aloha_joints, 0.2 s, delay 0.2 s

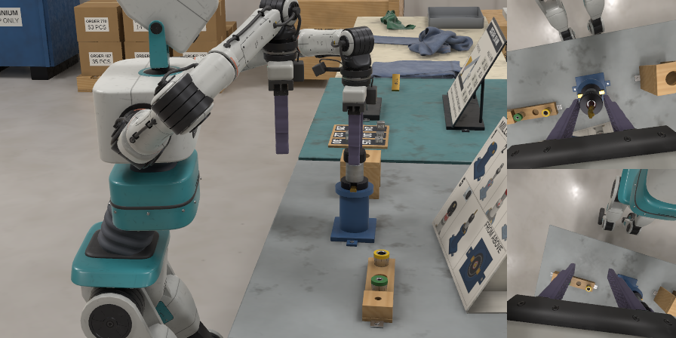R joints 140 57 -100 108 127 -111 56, 340 -269 299, 0 0 -100, 0 100 0, 76. L joints 108 -4 -90 55 -74 100 -130, 506 -47 191, 0 0 -100, 18 98 0, 57. Torso joints 334. Base. Camera 337 -1846 805, -3 94 -34, 100 2 -3
[1.889, -0.072, -1.568, 0.953, -1.296, 1.737, -2.274, 0.44, 2.444, 0.986, -1.750, 1.890, 2.216, -1.937, 0.981, 0.60, 0.334, 0.000, 0.000, 0.000]

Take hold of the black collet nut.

[1.915, -0.073, -1.613, 0.952, -1.250, 1.714, -1.383, 0.44, 2.444, 0.986, -1.750, 1.890, 2.216, -1.938, 0.981, 0.60, 0.334, 0.000, 0.000, 0.000]
